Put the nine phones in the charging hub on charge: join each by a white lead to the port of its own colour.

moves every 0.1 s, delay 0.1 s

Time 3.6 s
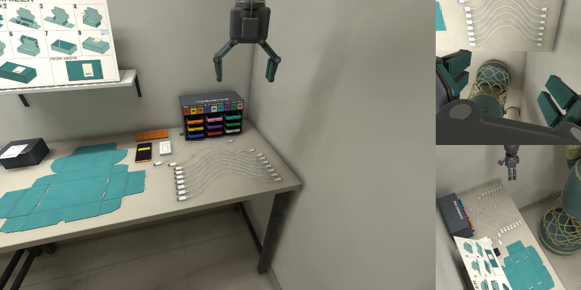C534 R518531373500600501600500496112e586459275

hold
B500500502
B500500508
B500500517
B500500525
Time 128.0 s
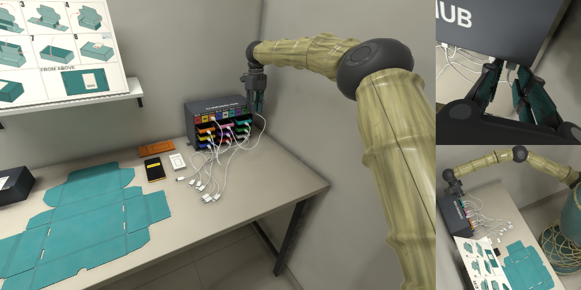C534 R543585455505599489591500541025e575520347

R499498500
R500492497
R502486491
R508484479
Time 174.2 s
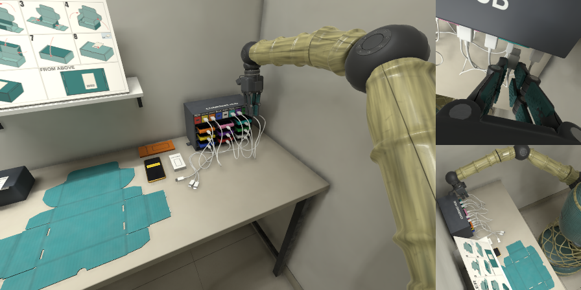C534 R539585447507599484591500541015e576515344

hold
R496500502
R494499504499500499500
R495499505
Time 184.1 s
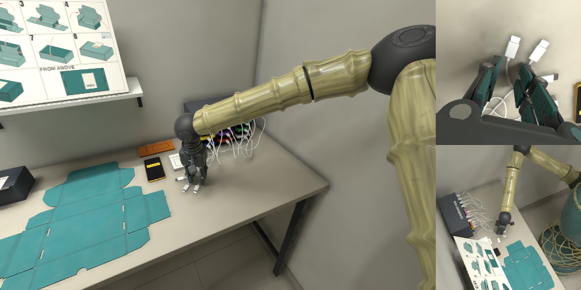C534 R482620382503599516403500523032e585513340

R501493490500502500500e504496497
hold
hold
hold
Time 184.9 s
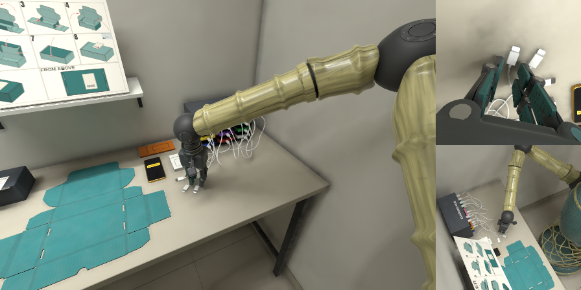C534 R483622379504599516403500525024e585514341

R499506500
hold
hold
R500500500500500500476
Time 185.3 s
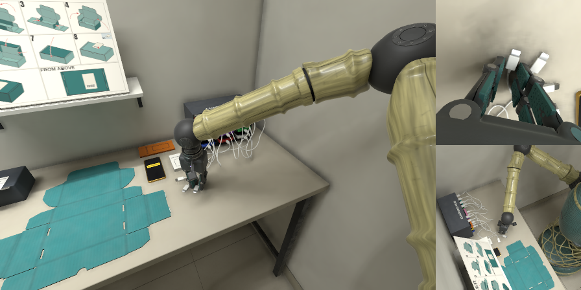C534 R483625379504599516403500525024e584515342

hold
hold
hold
hold
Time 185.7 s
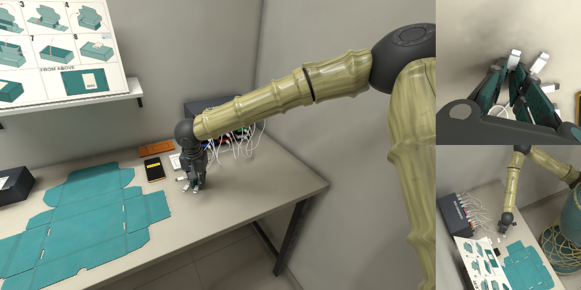C534 R483625379504599516403500525015e585515342

hold
R505496492
R512492485e513493492
R518490478500505500500e517490489
R523491473500511500500e518486485
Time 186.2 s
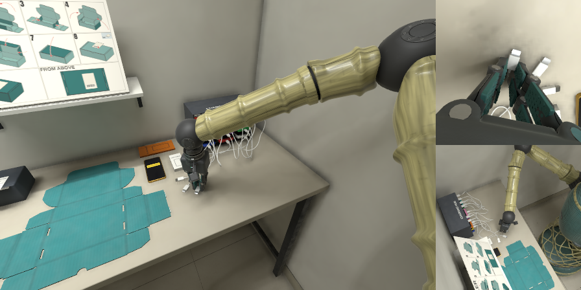C534 R486622374504599517404500526015e590512338

R527491468500520499500e517481482
R532489465499528499500e518478478
R535483471499534499500e520476475
R536477483499537499500e521477473
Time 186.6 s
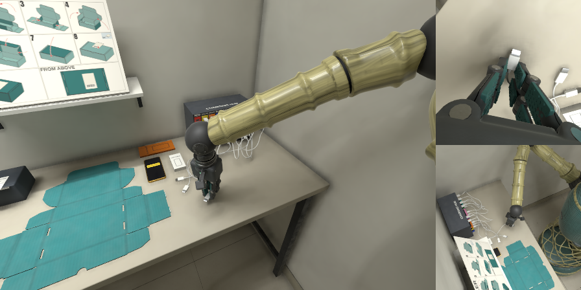C534 R499618360509599515418499557015e598502329

R529471503499538499500e514480477
R520468521499538499500e506483483
R515468529499539499500e499485488
R513469531500539499500e495486490
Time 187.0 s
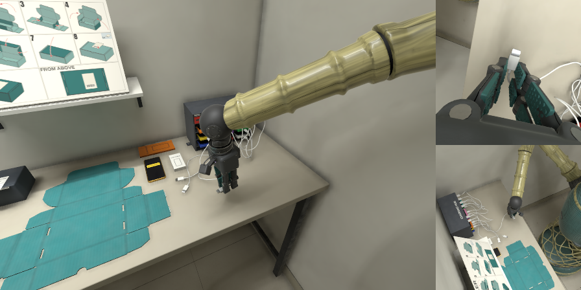C534 R511603365516599504470501595015e602495320

R512469531501538499500e493487491
R511471532501538499500e491489494
R508475536500537499500e487492499
R505479540500538500500e482495504
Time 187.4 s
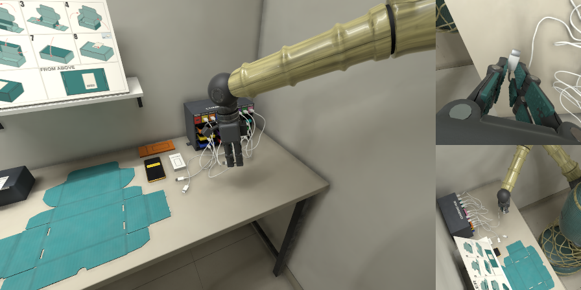C534 R516592377516599496521500598015e598490318

R502484545501538500500e478499508
R500488548501537499500e474504513
R498491551500535499500e472508518
R497493551501532499500e472510519
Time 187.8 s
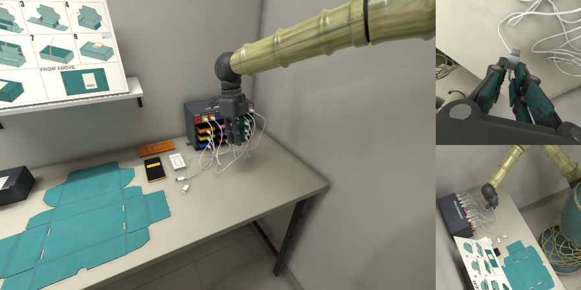C534 R517584401511598486575501566015e587492324

R496495547501526500500e474513519
R494497541501518500500e476515518
R492500537501509500500e478517519
R490502532e479517518
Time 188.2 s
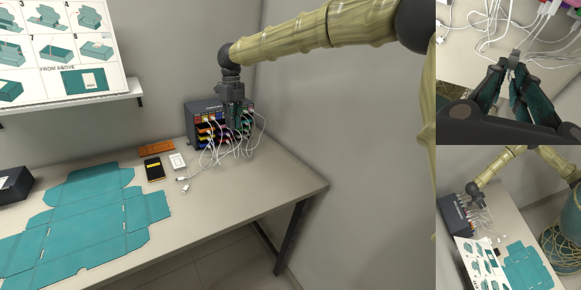C534 R514583420507598484591501541015e576499333

R489504527e480517516
R489505523e481516514
R490504521e483515512
R492504517501500500500e486513510
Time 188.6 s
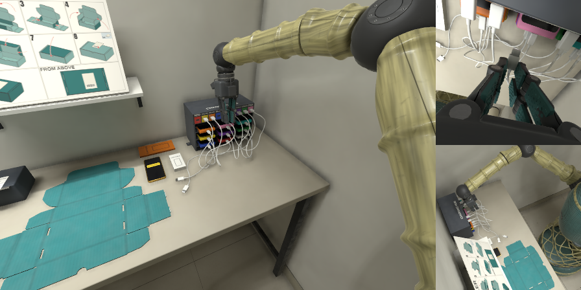C534 R510584431507598484591501541015e568506339

R495502509
hold
hold
hold
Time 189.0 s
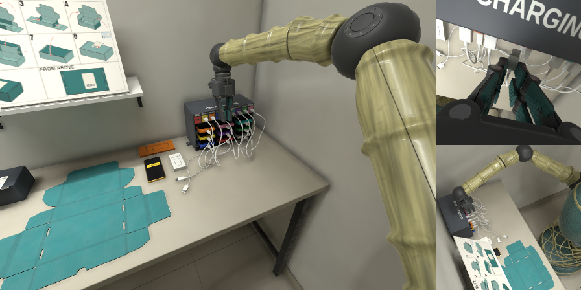C534 R509585433507599484591500541015e566508341

R497501502
R495501504499500499500
R495500504
R497500504
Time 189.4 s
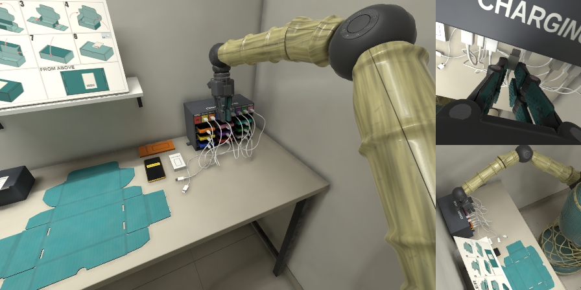C534 R507585434507598484591500541015e563509342

hold
hold
R499500500
hold
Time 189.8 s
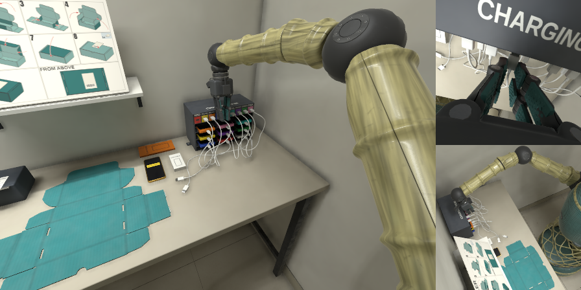C534 R507585435507598484591500541015e562510342

hold
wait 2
R499499501
R498499503
R497499504
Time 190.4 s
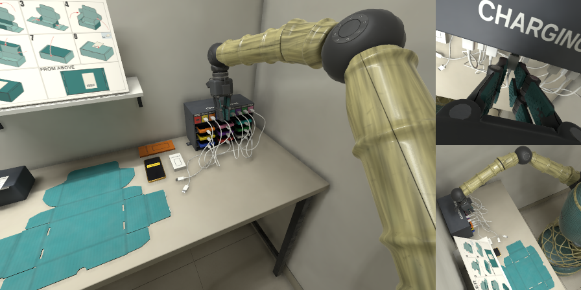C534 R507585436507598484591500541015e562510343

R497500505
R497499505
R497500506502500501500
R496500507
